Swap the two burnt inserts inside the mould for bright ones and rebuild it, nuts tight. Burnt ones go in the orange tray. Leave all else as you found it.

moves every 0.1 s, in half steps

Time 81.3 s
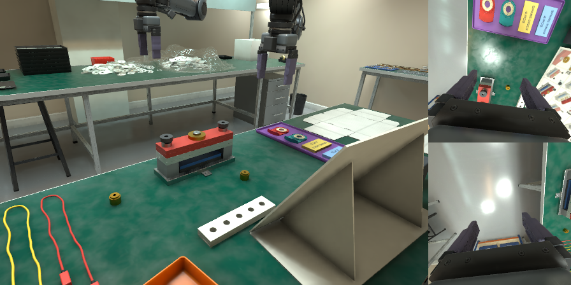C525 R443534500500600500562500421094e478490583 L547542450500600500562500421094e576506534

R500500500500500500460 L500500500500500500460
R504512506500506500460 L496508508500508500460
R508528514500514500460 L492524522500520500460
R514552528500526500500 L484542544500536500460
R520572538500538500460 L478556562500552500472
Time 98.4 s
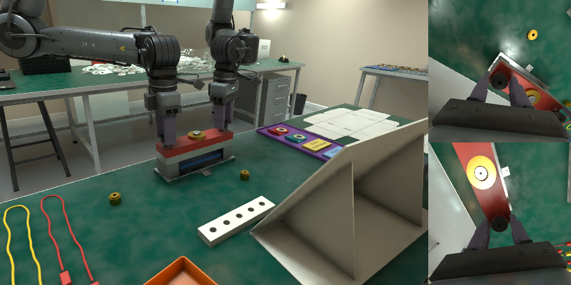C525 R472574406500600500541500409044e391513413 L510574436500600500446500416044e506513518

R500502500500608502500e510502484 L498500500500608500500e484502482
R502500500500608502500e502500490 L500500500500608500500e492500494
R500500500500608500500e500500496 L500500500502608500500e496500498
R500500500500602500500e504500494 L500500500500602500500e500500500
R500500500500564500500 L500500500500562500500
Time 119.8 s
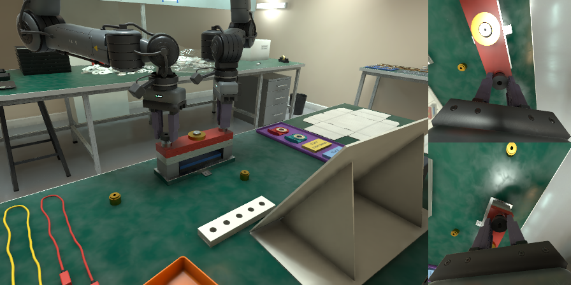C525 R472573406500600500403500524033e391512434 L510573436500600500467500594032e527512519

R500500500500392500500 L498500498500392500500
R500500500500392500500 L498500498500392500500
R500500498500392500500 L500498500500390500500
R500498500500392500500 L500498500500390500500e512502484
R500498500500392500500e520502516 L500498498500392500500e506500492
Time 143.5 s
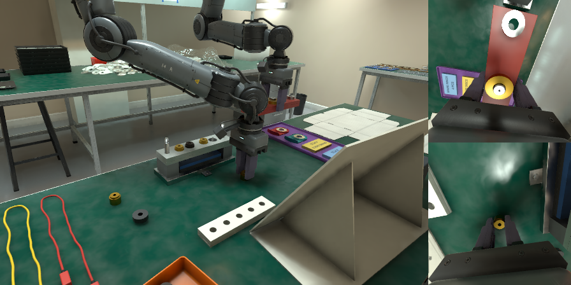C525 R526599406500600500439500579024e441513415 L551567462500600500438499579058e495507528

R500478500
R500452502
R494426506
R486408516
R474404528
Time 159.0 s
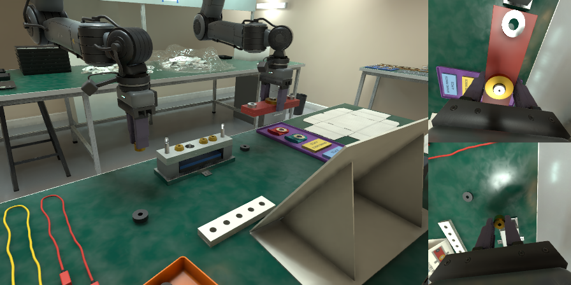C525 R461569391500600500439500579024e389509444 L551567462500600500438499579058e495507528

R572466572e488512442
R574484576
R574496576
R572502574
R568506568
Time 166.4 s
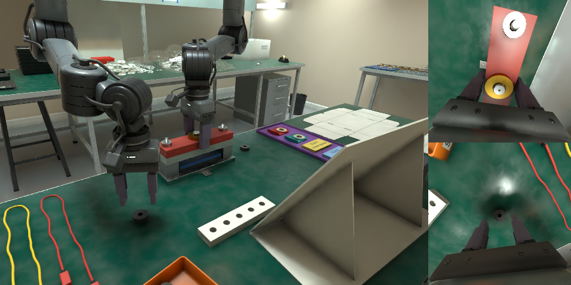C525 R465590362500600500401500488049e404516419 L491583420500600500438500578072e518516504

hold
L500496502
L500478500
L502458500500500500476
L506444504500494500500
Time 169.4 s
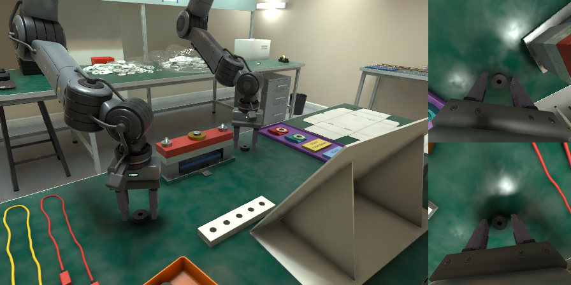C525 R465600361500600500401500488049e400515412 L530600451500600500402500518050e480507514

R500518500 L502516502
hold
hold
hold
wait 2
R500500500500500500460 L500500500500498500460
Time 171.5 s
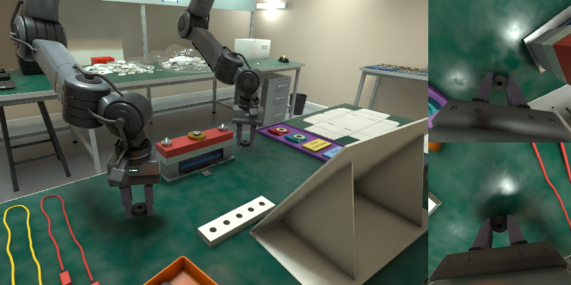C525 R465595362500600500402500479033e400516413 L530596451500600500401500512032e481507516

R504428522500456502500 L494418494500474500500
R506430538500450502500 L484414486500472500500
R510440556502448500500 L478420478500472500500
R514444566502448500500 L472426474500470502500e696514532
R512444570500446502500e542490588 L464430470500470502500e702502502
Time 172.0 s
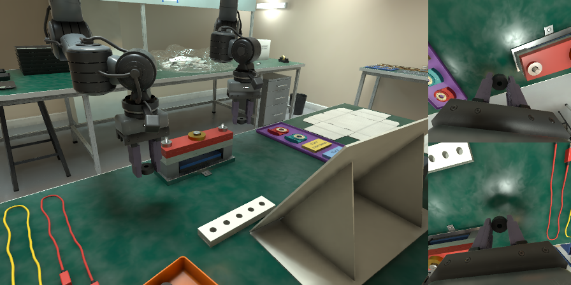C525 R467577375501600500423500436033e410516430 L524573446501600499401501485032e513510527

R512444576500444502500e520484586 L454440466502470502500e674496460
R512448584500442502500e506480580 L440456454502468504500e620500428
R512456588500442500500e490480562 L440470454502472502500e570504426
R516466592502442500500e474482544 L454480462500480500500e550502422
R514478584502448500500e476486530 L472490478500486500500e540500428
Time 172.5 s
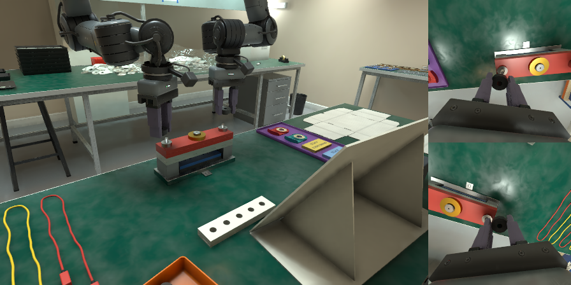C525 R471565399500600500469499405033e409511449 L511564436501600500408500462032e545510510

R510486562502462500500e482492518 L490496490e522500460
R508492538502478500500e486496508 Le506500488
Re494498502 L500500500
R500500502500498500500
hold
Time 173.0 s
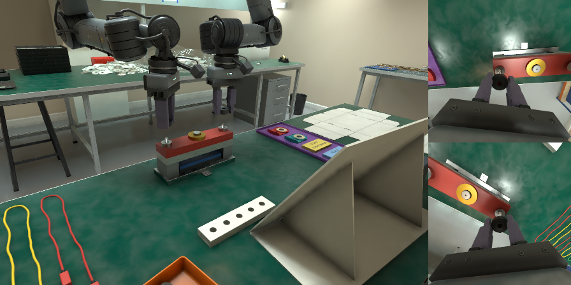C525 R472564406500600500483500401033e406510451 L510564435500600500408500460032e548510505

hold
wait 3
R498500500
hold
hold
hold
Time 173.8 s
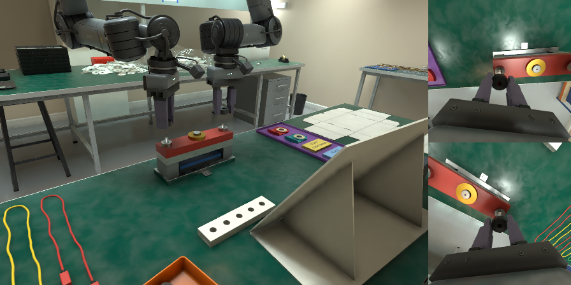C525 R472564406500600500483500401033e405510451 L510564436500600500408500460032e548510505

R502518500 L500518498
R502536500 L500536498e440518528
R498538498 L498538500e430516538
R498530500 L500530502e442512530
R502522502 L502522500498500500500e454508518
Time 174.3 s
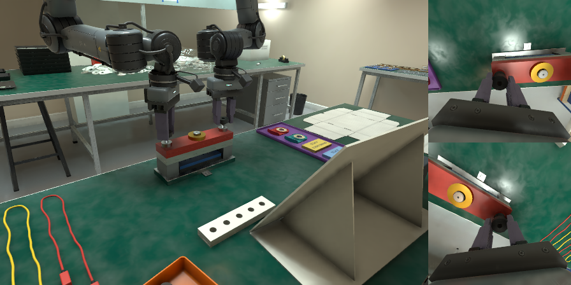C525 R472572406499600500483500401033e400513441 L510572435500600501408500461032e535513512

R502516500 L500516500
R500510500 L500508500
R500504500
hold
hold
R500504500500548500500 L500504498500546500500
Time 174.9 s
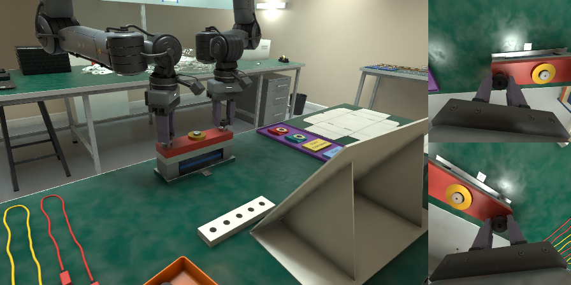C525 R472573406500600500483500401033e399513438 L510573435500600500408500461032e531513513

R500504500500594500500 L500504498500594500500
R500504500500608500500 L500504498500610500500
R500504500500610500500 L500504498500610500500
R500504500500610500500 L500504498500610500500
R500504500500610500500 L500504500500610500500
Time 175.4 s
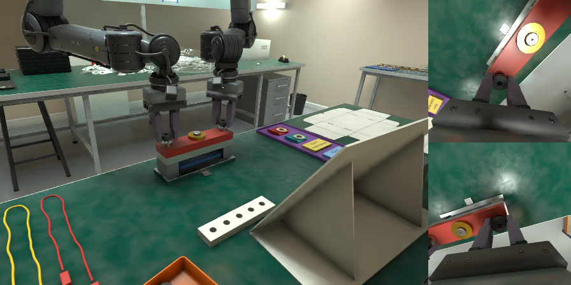C525 R472573406500600500409500459033e392512435 L510573435500600500415500553032e527512519

R500504500500610500500 L500504500500610500500
R500504500500610500500 L500504500500610500500
R500504500500612500500 L500504500500612500500
R500504500500612500500 L500504500500612500500
R500504500500610500500 L500504500500610502500
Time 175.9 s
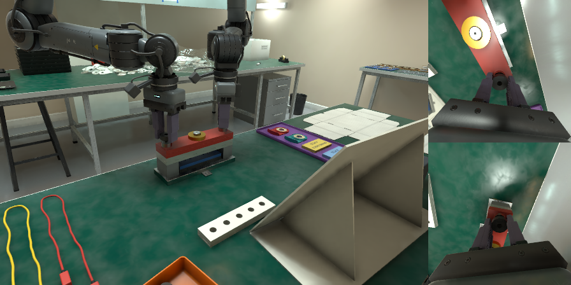C525 R472573406500600500419500558033e387511431 L510573436500600500504500600032e523511523

R500504500500610500500 L500504500500610502500
R500504500500610500500 L500504500500610500500
R500504500500610500500 L500504500500610500500
R500504500500612500500 L500504500500612500500
R500504500500612500500 L500504500500612500500
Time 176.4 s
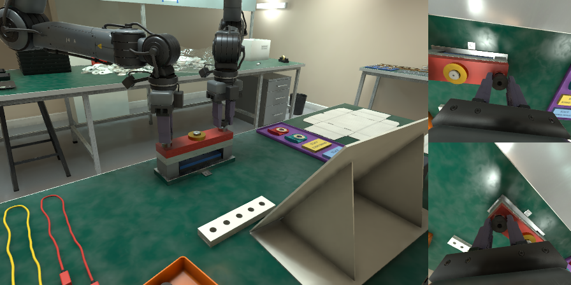C525 R472573406500600500509500600033e384511426 L510573436500600500588500547032e517511525

R500504500500610502500 L500504500500610500500
R500504500500610500500 L500504500500610500500
R500504500500610500500 L500504500500612500500
R500504500500610500500 L500504500500612500500
R500504500500612500500 L500504500500610500500
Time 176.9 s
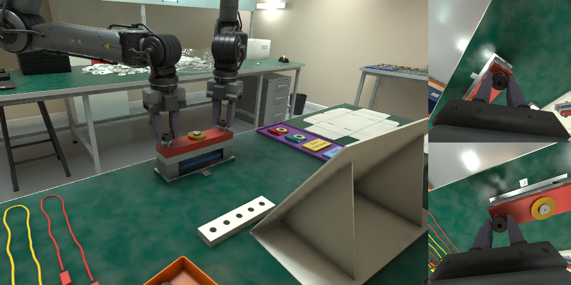C525 R472573406500600500591500542033e385511420 L510573436500600500585500447032e513511524

R500504500500612500500 L500504500500610500500
R500504500500610500500 L500504500500610500500
R500504500500610500500 L500504500500610500500
R500504500500612500500 L500504500500612500500e474508474
R500504500500612500500 L500504500500612500500
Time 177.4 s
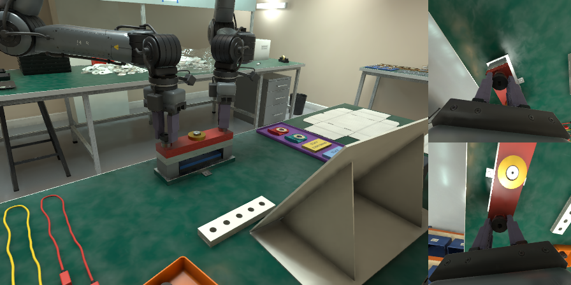C525 R472573406500600500582500442033e388512414 L510573436500600500497500400032e507512520

R500504500500610500500 L500504500500610500500
R500504500500610500500 L500504498500610500500
R500504500500610500500e514502496 L500504498500612500500e496502488
R500504500500610500500e506500506 L500504498500612500500e508500500
R500504500500612500500e504502504 L500504498500610500500e508500500
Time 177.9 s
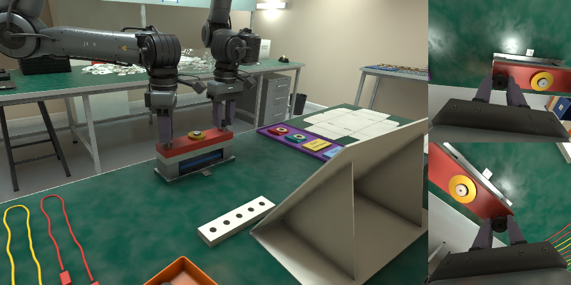C525 R472573406500600500492500400033e392513410 L510573435500600500412500453032e503513516

R500504500500604500500e506502504 L500504498500602500500e504502498
R500504500500564500500 L500504498500564500500
R500504500500524500500 L500504498500524500500
hold
hold
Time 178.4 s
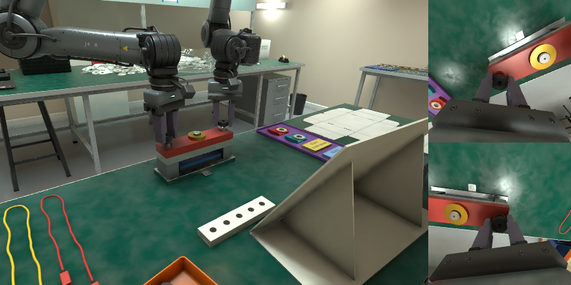C525 R472573406500600500445500417033e393513409 L510573435500600500400500500032e502513515

R500504500500500500511 L500504498500500500512
hold
hold
hold
hold
hold
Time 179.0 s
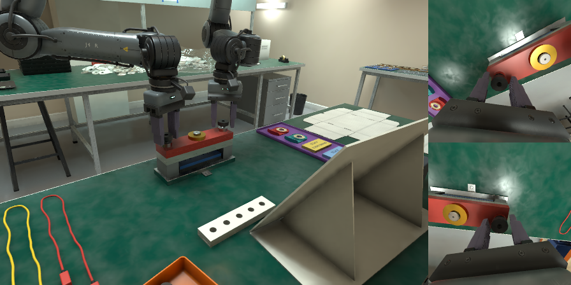C525 R472574406500600500445500417044e393514410 L510574435500600500400500500044e503514515

R500500500500492500500 L500500500500494500500
R500500500500454500500 L500500502500454500500
R500500502500412500500 L500500502500412500500
R500500502500394500500 L500500502500394500500
R500500500500392500500 L500498500500392500500
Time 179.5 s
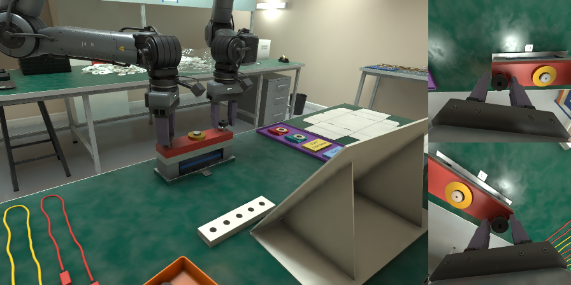C525 R472574406500600500498500400044e390513413 L510574436500600500415500447044e506513519

R500500498500392500500 L500500500500392500500
R500500500502392500500 L500500500500392500500
R500500502502392500500 L500500500500392500500
R500500500500390498500 L500500500500392498500
R500500500500390498500 L500500500500392498500
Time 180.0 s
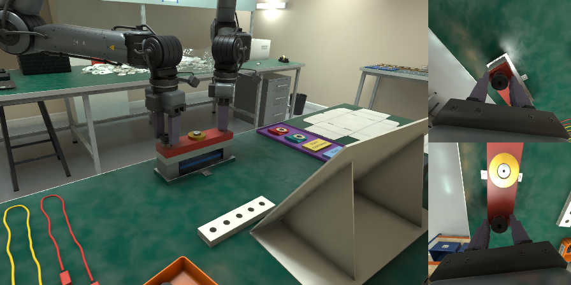C525 R472574406500600500585500448044e386512419 L510574436500600500503500400044e511511523

R500500500500392500500 L502500500500392500500
R500500500500392500500 L500500500500392500500
R500500500500392500500 L498500500500392500500
R500500500500392500500 L500500500500392500500
R500500500500392500500 L500500500500390500500
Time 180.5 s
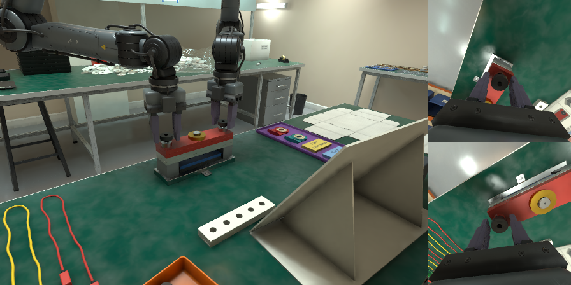C525 R472574406500600500588500548044e384511424 L510574436500600500588501452044e515511525

R500500500500392500500 L500500500500390500500
R500500500500392500500 L502500500500392498500
R500500500502392500500 L500500498500392498500
R500500500500392500500 L500500500500392500500
R500502500500392500500 L500500500500392500500
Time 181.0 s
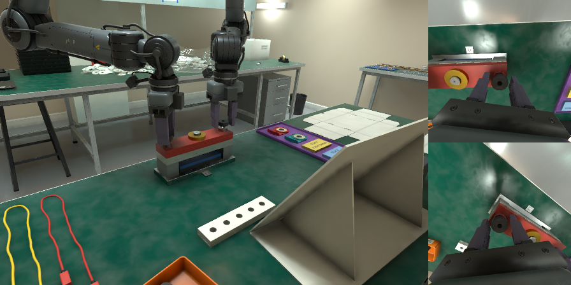C525 R472574406500600500503500600044e385511429 L510574436500600500585500552044e521511524

R500502498500392502500 L498500500500392500500
R500500500500392500500 L502500500500392500500
R500498500500392500500 L502500500500392500500
R498500502500392500500 L498500500500392500500
R502500500500392500500 L500500500500392500500
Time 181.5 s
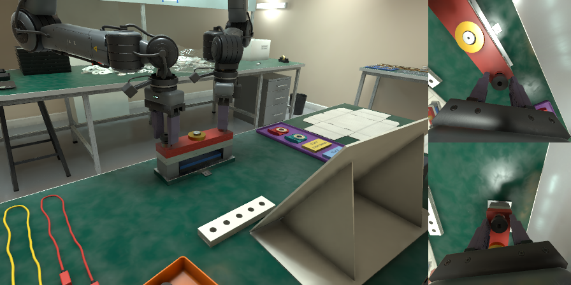C525 R472574406500600500415500553044e389512432 L510574435500600500498500600044e525512521

R502500500500392500500 L500500500500392500500
R500500500500392500500 L500500500502392500500
R498500500500392502500 L500500500502392500500e526506466
R500500498500392502500 L500500500500392500500
R502500500500392500500e524504512 L500500500500392500500e510502488
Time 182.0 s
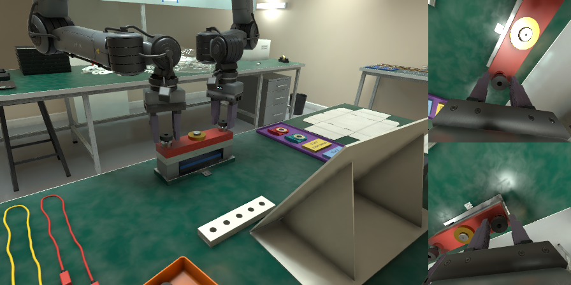C525 R472574406500600500412500453044e397513436 L510574435500600500412500548044e529513513

R500500500500390500500e510502506 L500500500500392500500e504500498
R498500500500390500500e504500504 L500500500500390500500e506500496
R500500500500400500500e504500502 L500500498500398500500e506500494
R502500500500438500500e504500502 L500500500502438500500
L500500500502480500500
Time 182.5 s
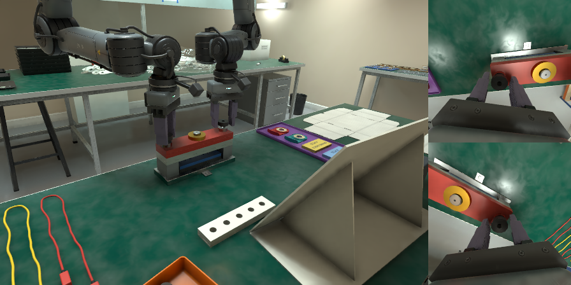C525 R472574406500600500481500402044e399514437 L510574436500600500408500462044e531514512

hold
R500500500500500500460 L500500500500500500460
R500500500500500500460 L500500500500500500460
R500500500500500500460 L500500500500500500460
L500500500500500500461
